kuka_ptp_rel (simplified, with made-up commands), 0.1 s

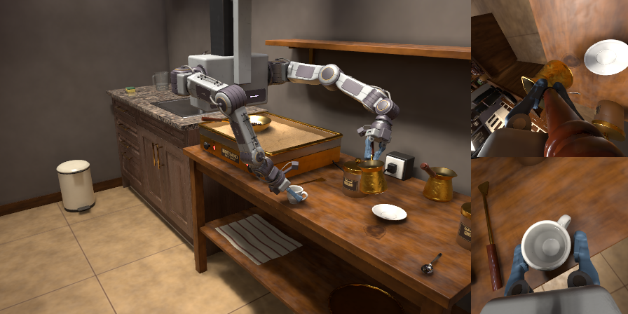R joints 89 -11 12 79 -29 10 113, 378 55 37, 18 68 -71, 97 -26 0, 72. L joints 96 19 26 34 -17 -60 -25, 585 207 218, 19 -56 -81, 44 78 -44, 7. Torso joints 568. Base. Camera 1353 -798 658, -80 49 -35, 52 85 -1

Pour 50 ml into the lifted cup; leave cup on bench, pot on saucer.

R: PTP_REL {A1 0.04, A2 0.03, A3 0.00, A4 0.07, A5 -0.04, A6 -0.01, A7 -0.02}
L: GRIP(0.0)
